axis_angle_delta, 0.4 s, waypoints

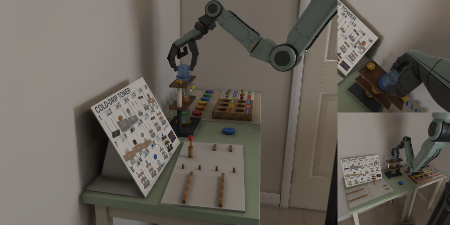R 498 -436 279, 2 -1 -100, 91 -42 2, 45, tips 20 24 148, 31 88 150, 8 88 150, -13 52 67. Base. Camera 1053 879 529, -33 -89 -30, -94 35 -1

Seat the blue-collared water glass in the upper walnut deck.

position: 0.0 0.1 -1.0; gripper: 3.0; thumb: 0.1 1.5 -0.3; index: -0.1 -0.7 -0.1; middle: 0.0 -0.8 -0.2; ring: 0.0 0.0 0.0
base: 0.0 0.0 0.0
